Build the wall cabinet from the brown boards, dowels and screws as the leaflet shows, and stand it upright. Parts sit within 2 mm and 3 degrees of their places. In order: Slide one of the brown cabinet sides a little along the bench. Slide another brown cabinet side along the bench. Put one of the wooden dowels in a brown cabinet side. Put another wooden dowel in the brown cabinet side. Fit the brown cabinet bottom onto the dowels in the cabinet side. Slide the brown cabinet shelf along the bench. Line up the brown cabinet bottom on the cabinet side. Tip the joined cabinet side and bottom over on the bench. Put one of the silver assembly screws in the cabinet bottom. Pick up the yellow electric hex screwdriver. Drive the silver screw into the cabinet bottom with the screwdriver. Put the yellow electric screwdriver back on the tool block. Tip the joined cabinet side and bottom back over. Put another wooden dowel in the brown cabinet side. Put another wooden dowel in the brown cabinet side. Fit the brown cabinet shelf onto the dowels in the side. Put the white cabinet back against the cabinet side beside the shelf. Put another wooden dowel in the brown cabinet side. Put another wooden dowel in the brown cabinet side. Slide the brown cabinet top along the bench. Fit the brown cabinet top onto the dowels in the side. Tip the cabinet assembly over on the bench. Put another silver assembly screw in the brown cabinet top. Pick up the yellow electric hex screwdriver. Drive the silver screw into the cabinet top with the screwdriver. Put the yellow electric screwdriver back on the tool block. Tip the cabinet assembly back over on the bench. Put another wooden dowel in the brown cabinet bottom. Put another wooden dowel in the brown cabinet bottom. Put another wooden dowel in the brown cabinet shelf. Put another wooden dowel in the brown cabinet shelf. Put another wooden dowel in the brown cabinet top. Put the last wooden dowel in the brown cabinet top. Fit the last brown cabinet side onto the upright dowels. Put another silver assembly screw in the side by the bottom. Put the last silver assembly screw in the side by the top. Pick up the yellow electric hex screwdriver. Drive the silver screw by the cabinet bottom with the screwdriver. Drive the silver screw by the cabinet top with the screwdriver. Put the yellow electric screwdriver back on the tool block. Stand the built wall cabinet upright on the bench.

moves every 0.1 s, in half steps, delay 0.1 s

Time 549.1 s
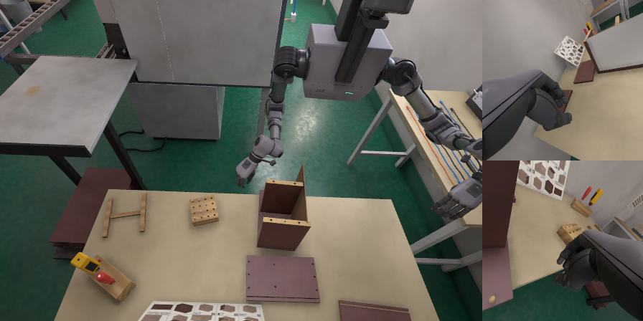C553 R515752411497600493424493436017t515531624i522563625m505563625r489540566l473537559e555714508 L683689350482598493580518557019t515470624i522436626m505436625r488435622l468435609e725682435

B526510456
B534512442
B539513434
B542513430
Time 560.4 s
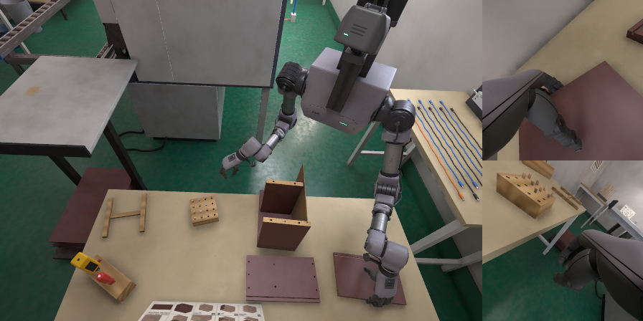C553 R494768433494600495403493476017t515531624i522563625m505563625r489540566l473537559e573731503 L639765300501598521504479598096t515512623i526395625m505395626r484395622l460398603e670727388

Lm500500499 B497498500
Li500499500m500499500 B495497499
B494497499
Lr500502501 B493496500
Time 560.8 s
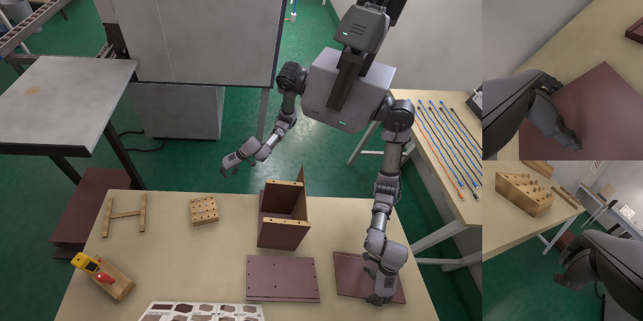C553 R494768435494600495403493476017t515531624i522563625m505563625r489540566l473537559e574731505 L638765301501598521504479598096t515512623i526394624m505393625r484394621l460398603e670727390

B493496500
B492495500
B491495500
B491495500
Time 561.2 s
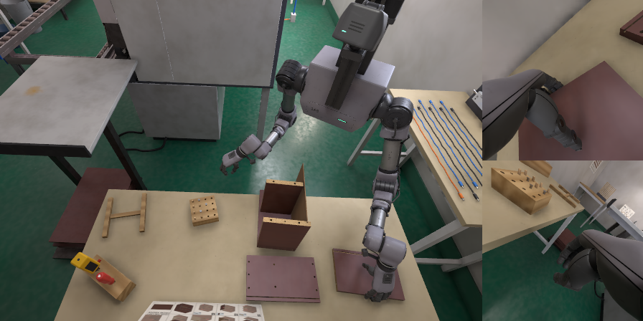C553 R494768438494600495403493476017t515531624i522563625m505563625r489540566l473537559e574731509 L638765305501598521504479598096t515512623i526394624m505393625r484393621l460398603e670727394

Lr500503501 B491495500
B491495500
Lm500501500 B492495500
B493496500
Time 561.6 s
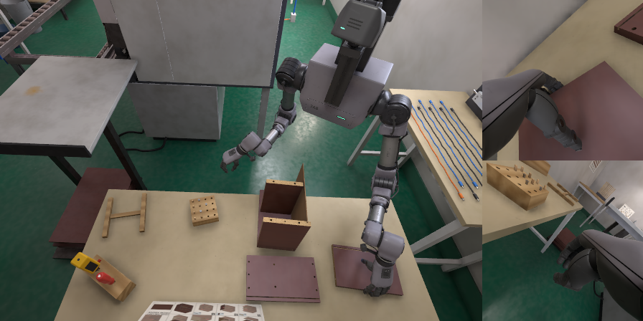C553 R494768443494600495403493476017t515531624i522563625m505563625r489540566l473537559e574731514 L639765309501598521504479598096t515512623i526394624m505393625r484394622l460398603e670727399

B494497500
Lr500503502 B495497500
B496498500
Lr500503501 B497499500
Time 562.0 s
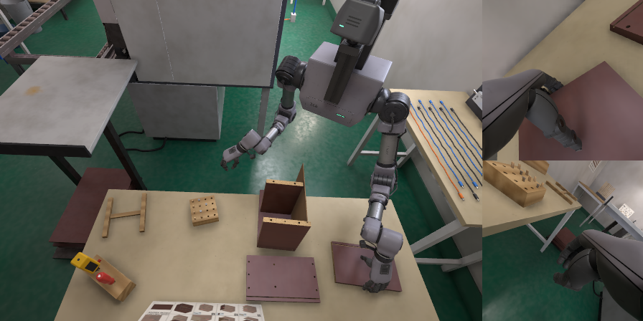C553 R495768446494600495403493476017t515531624i522563625m505563625r489540566l473537559e574731516 L639765312501598521504479598096t515512623i526394624m505393625r484393622l460398603e670727401

Li500501500
hold
B499499500
Li500498499 B497497500
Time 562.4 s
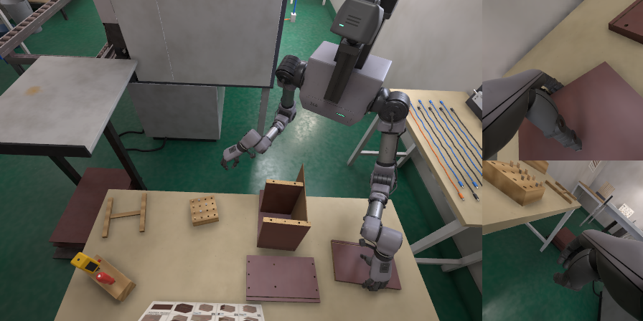C553 R495768446494600495403493476017t515531624i522563625m505563625r489540566l473537559e574731517 L639765313501598521504479598096t515512623i526397625m505394625r484395623l460398603e670727402

Li500496499r500498499 B495497500
Li500496498 B494497500
Li500496499 B493496500
B492495500
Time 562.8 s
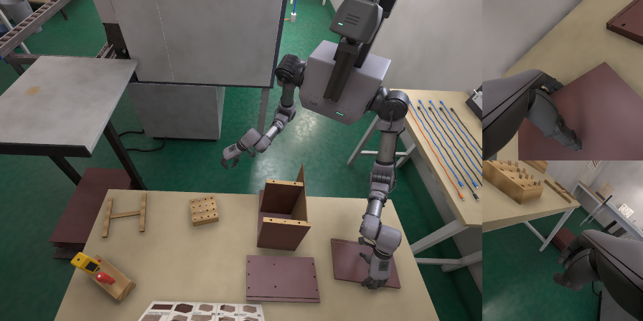C553 R495768449494600495403493476017t515531624i522563625m505563625r489540566l473537559e574731520 L639765315501598521504479598096t515512623i526395624m505394625r484393621l460398603e670727404

B491495500
B491495500
Li500501500r500503501 B491495500
B491495499
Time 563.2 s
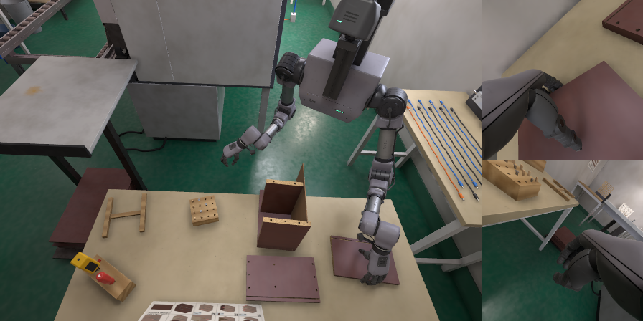C553 R495768453494600495403493476017t515531624i522563625m505563625r489540566l473537559e574731524 L639765320501598521504479598096t515512623i526393624m505392625r484391621l460398603e670727409

Li500502500 B491495499
Li500501501m500503501r500504501 B492496500
B493496500
B494496500
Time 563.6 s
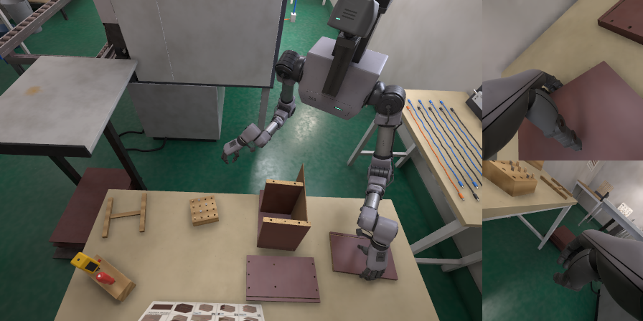C553 R495768458494600495403493476017t515531624i522563625m505563625r489540566l473537559e575731528 L639765324501598521505479598096t515512623i526393624m505393625r484392621l460398603e670727413

Lm500503500r500504501 B495497500
B496498500
hold
hold
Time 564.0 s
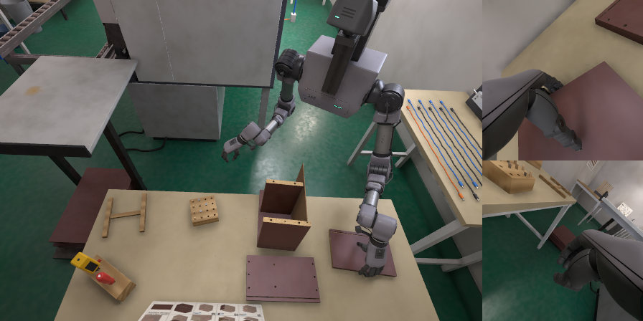C553 R495768460494600495403493476017t515531624i522563625m505563625r489540566l473537559e575731530 L639765326501598521505479598096t515512623i526394624m505394625r484394621l460398603e670727415

Lr500503501 B499499500
B498499500
Lm500499500 B496498500
B495497500
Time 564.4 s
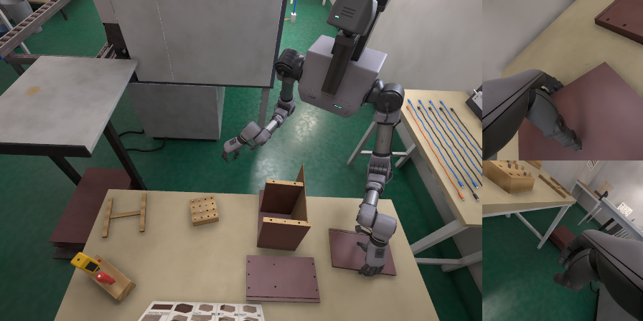C553 R495768461494600495403493476017t515531624i522563625m505563625r489540566l473537559e575731531 L639765327501598521505479598096t515512623i526394624m505395625r484395622l460398603e670727416

Lm500499500r500501501 B494496500
B493496500
B492496500
B492495500
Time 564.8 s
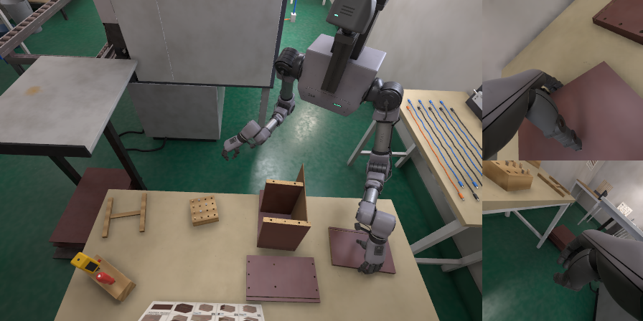C553 R495768464494600495403493476017t515531624i522563625m505563625r489540566l473537559e575731534 L639765330501598521505479598096t515512623i526394624m505393625r484393622l460398603e671727419

B491495500
Lr500504500 B491495500
B491495500
B492495500
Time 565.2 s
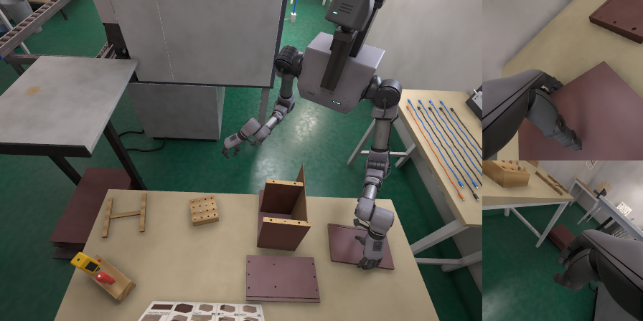C553 R495768468494600495403493476017t515531624i522563625m505563625r489540566l473537559e575731539 L639765334501598521505479598096t515512623i526394624m505393625r484393622l460398603e671727423

B492495500
B493496500
B494497500
Lm500501500r500504501 B495498500
